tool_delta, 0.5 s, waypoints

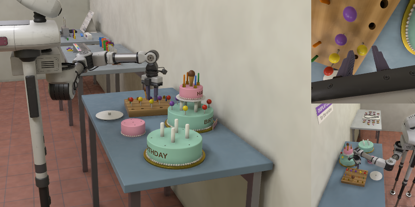R -20 613 2021, 0 100 0, 77 0 -63, 40. Base. Camera 709, 0 30 95, 100 0 0

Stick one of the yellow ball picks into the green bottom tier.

R500500525500500500477 B500500500
